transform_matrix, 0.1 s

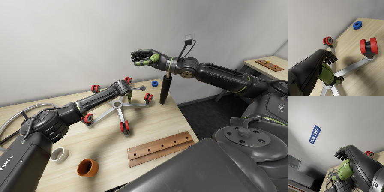R 464 -169 431, 18 98 -1, 98 -18 0, 58, tips 15 10 124, 21 83 126, 4 83 125, -13 84 121, -28 86 109. L 536 -132 116, 0 0 -100, -95 33 0, 58, tips 15 -10 124, 21 -83 125, 4 -84 126, -12 -84 122, -28 -86 109. Base. Head -25 48. Camera 94 -36 630, 61 -28 -74, -42 -91 0
right matrix: 0.001 0.984 0.180 0.464 0.008 -0.180 0.984 -0.169 1.000 0.001 -0.008 0.431; gripper: 0.058; thumb: 0.015 0.010 0.124; index: 0.021 0.083 0.126; middle: 0.004 0.083 0.125; ring: -0.013 0.084 0.121; little: -0.028 0.086 0.109
left matrix: -0.327 -0.945 0.004 0.536 -0.945 0.327 0.004 -0.132 -0.005 -0.002 -1.000 0.116; gripper: 0.058; thumb: 0.015 -0.010 0.124; index: 0.021 -0.083 0.125; middle: 0.004 -0.084 0.126; ring: -0.012 -0.084 0.122; little: -0.028 -0.086 0.109
base: 0.000 0.000 0.000
head: -0.436 0.837

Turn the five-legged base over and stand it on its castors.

right matrix: 0.000 0.984 0.180 0.464 0.007 -0.180 0.984 -0.169 1.000 0.001 -0.007 0.431; middle: 0.004 0.084 0.125
left matrix: -0.327 -0.945 0.004 0.533 -0.945 0.327 0.004 -0.137 -0.005 -0.002 -1.000 0.089; gripper: 0.045; thumb: 0.015 -0.022 0.123; index: 0.021 -0.077 0.125; middle: 0.004 -0.080 0.125; ring: -0.012 -0.079 0.122; little: -0.028 -0.081 0.109
base: 0.000 0.000 -0.001
head: -0.434 0.837
